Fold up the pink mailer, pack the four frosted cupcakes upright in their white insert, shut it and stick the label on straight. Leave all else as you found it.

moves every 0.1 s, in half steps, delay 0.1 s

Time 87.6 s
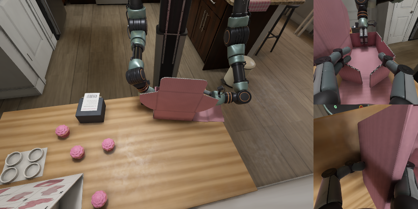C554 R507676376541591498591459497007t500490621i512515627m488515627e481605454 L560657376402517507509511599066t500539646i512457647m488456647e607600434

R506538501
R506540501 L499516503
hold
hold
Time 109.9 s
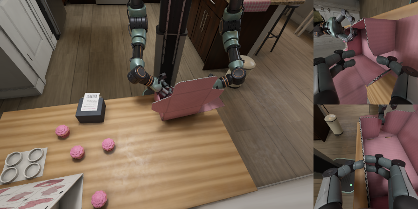C554 R529666395578561515519500402000t500489628i512504630m488505630e482606462 L562660386414548487548587503044t500532629i512470630m488470630e610604469

L502500525
L508500523t500499500
L516502521t500498500
L522502515
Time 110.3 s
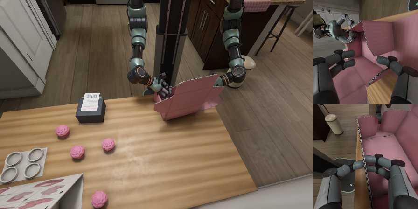C554 R528666396578561515519500402000t500489628i512504629m488505630e482606462 L564660390414549487549587503045t500532629i512470630m488470630e613603472

L526506507
L524506496
L516504492500498500500
Lt500501500
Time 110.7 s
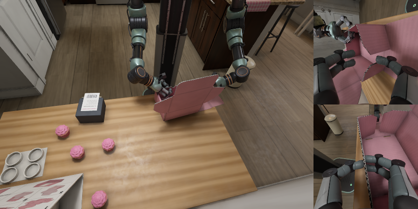C554 R529666395578561515519499402000t500489628i512504629m488505630e482606462 L569660391413548487548587504043t500530629i512470630m488470630e616602471

hold
L498500501
hold
hold
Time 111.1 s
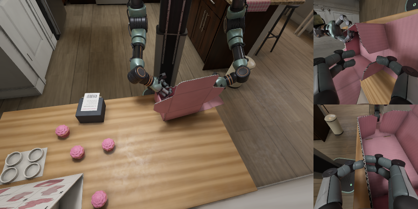C554 R529666395578561515519500402000t500489628i512504629m488505630e482606462 L569661390414548486548587504044t500531629i512470630m488470630e616602471

L498498511
L494496523500498500500
L487496528502490499500
L481498522504482499500
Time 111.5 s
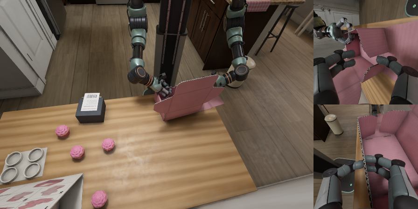C554 R529666395578561515519500402000t500489628i512504629m488505630e482606462 L568660394414549485549587505044t500531629i512470630m488470630e616601474

L477498515504476499500
L474498508504476499500
L469498489500488500500
L464498474496502501500
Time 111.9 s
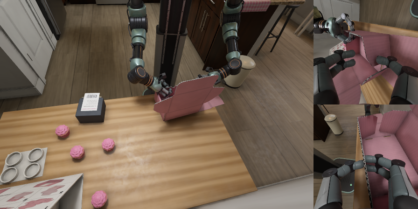C554 R529666395578561515519499402000t500489628i512504629m488505630e482606462 L562660396417550473547587514044t500531629i512470630m488470630e611600484

L456498469494508502500
L449500476495508503500
L445500488497506502500
L446500502498504501500
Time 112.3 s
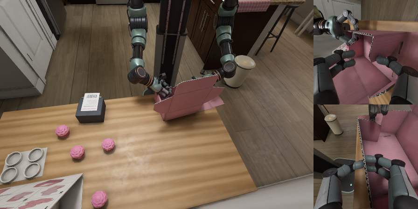C554 R529666395578561515519500402000t500489628i512504629m488505630e482606462 L553660391415547475547588509044t500531629i512470630m488470630e604603480

L453500512498502501500t500500501
L460500516497502499500
L465500523499504498500
L470500524
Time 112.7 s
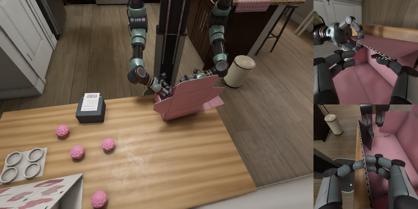C554 R529666395578561515519500402000t500489628i512504629m488505630e482606462 L544660394415547476547588506044t500531630i512470630m488470630e594603481

L478500524500502500500
L486500519
L489500517501502502500
Lt500498500
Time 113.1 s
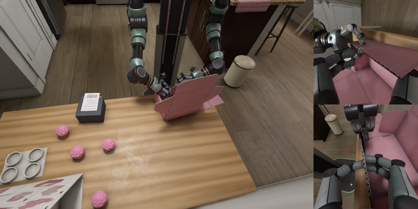C554 R528666396578561515519500402000t500489628i512503629m488505630e482606462 L540659398415547476548588504045t500533630i512470630m488470630e590602485

Lt500497500
hold
Lt500496500
L493502512504506502500
L493502514504510502500
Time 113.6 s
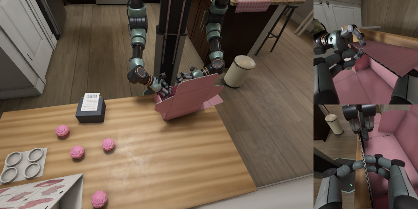C554 R528666396578561515519500402000t500488628i512503629m488505630e481606462 L540659398415547479548588503045t500533630i512470630m488470630e590602484

L493502514504510502500t500495500
L494502513504508502500
L501502504504498502500
L508500495504490502500
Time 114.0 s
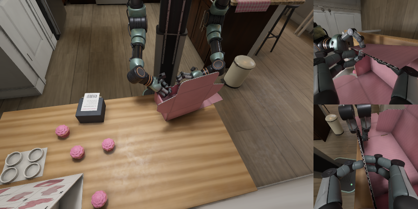C554 R528666396578561515519500402000t500488628i512503629m488505630e481606462 L540660399414547482548588501044t500531630i512470630m488470630e590603483

L522500486504484502500t500496499
L535500477504482502500
L546500479503486501500t500499499
L551500486t500500499
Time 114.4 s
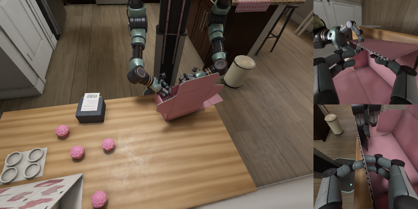C554 R528666395578561515519500402000t500488628i512503629m488505630e482606462 L546660395415547474546588508040t500528629i512470630m488470630e596603484

L553500497502496499500t500501499
L553500504503496498500t500503500
R502510499500498500500 L553500515507490500500t500503501
R502510499500494500500 L552500521506486501500
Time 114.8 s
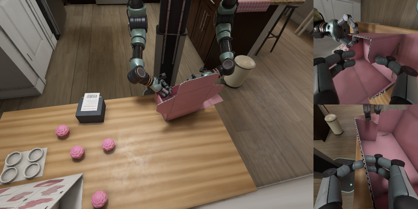C554 R528666395578561515519500402000t500488628i512503629m488505630e482606462 L556660395417548473547588511042t500529629i512470630m488470630e604602484

R503510501501490502500 L550500508497484499500
R503510501501488502500 L546498487487484499500
R503510501502486499500 L539498472484484498500
R503508501502486499500 L534498461486486497500
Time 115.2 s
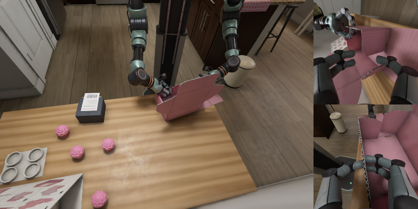C554 R529666395576561523530500404000t500489628i512504629m488504629e482606457 L568659395421546460545588513043t500531630i512470630m488470630e615597489

R501508502500486500500 L524500456492492498500
R501508502501488502500 L514502455
L503502457497500499500
R501510502500496500500 L494502461
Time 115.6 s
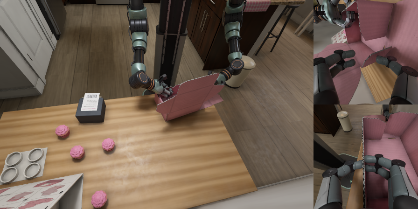C554 R529666395573561530537500407000t500489628i512504629m488504629e483605453 L572660385423545455546588510043t500531630i512470630m488470630e616599483

L474498479501496502500
L456496495502494503500
L447496499501492504500
L446498490498488504500
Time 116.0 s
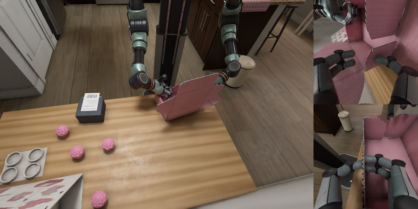C554 R529666395573561530538500408000t500489628i512504629m488504629e483605453 L564659382424544452543589512043t500531630i512470630m488470630e608602482

L447500477496486501500
L452500467493484500500
L461498463490484499500
L473500463487486499500
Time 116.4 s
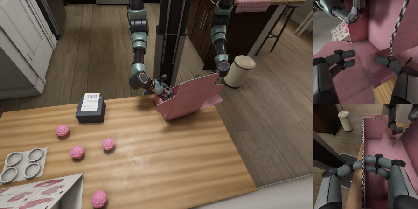C554 R529666395573561530538500408000t500489628i512504629m488504629e483605453 L554659377429541443541590513044t500531630i512470630m488470630e597603483

L483502459486488497500t500501500
L490502459485488495500
Rt500515490m500492495 L495500467484490494500
L499502477487494494500
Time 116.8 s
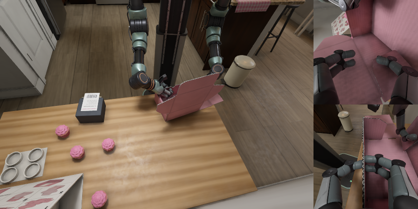C554 R529666395573561530538500408000t500489628i512504629m488504629e483605453 L551659368435536433543590507044t500531629i512470630m488470630e590604479

L502500484
hold
L501498494499500498500
hold
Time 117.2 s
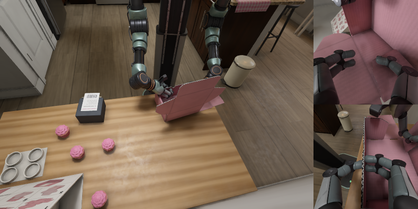C554 R529666395573561530538499407000t500490628i512505629m488505629e483605453 L551660366437535430544589504043t500530629i512470630m488470630e588604478

hold
L504496507502502503500
L507494517506504506500t500502501
L511496531512508507500
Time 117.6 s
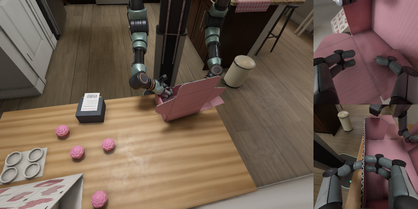C554 R529666395574561530538499407000t500490628i512505629m488505629e483605453 L551659367436535431543590505044t500531629i512470630m488470630e589604478

L518496538515510505500t500501501
Rt500515491i500488492m500491496 L527498542517514503500
L532498539518516502500
L541498533514518500500
